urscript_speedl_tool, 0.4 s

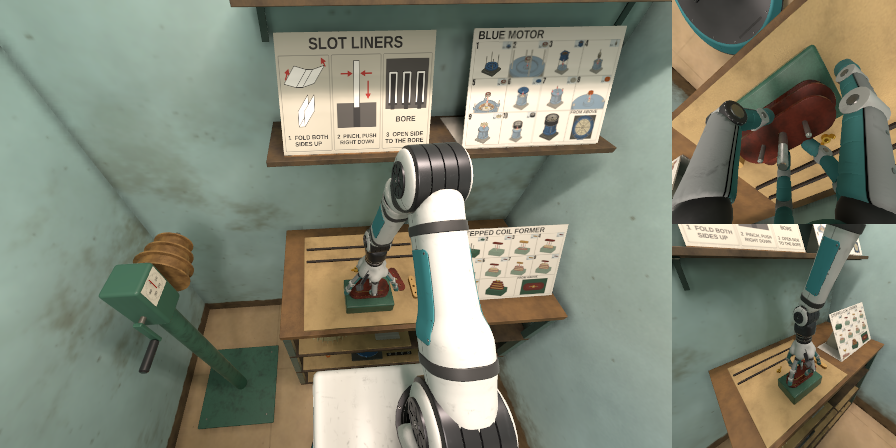R 126 880 503, 1 100 0, -8 0 100, 47, tips 0 -32 146, 89 -29 145, 17 26 146, -19 25 146, -89 -29 146. Base. Camera 1805, 0 74 67, 100 0 0

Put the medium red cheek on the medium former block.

speedl(in_tool([0.000, 0.001, 0.001, 0.00, 0.00, 0.00]), a=5)
rq_move(176)
set_thumb([0.000, -0.054, 0.022])
set_index([0.000, 0.000, 0.000])
set_middle([0.012, 0.042, 0.015])
set_ring([-0.015, 0.045, 0.018])
set_little([0.000, 0.000, 0.000])
set_base([0.000, 0.000, 0.000])
